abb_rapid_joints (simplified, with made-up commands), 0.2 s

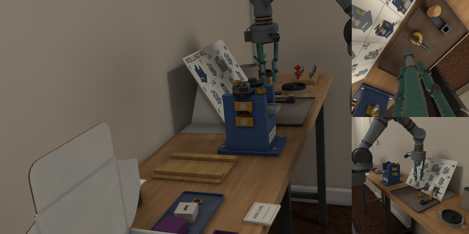R joints 64 -47 24 104 -16 60 -24, 466 -245 133, 0 1 -100, -17 -99 -1, 36. Torso joints 743. Base. Camera 82 1393 511, 41 -87 -28, -91 -39 -12
MoveAbsJ [64.3,-46.9,24.4,104.5,-15.6,59.9,-24.2], v10, fine, tool0;
g_MoveTo 36.2;
Set_torso [742.9];
Set_base [0.0,0.0,0.0];

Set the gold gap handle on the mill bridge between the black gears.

MoveAbsJ [66.0,-43.9,28.9,100.6,-15.4,58.6,-34.9], v300, fine, tool0;
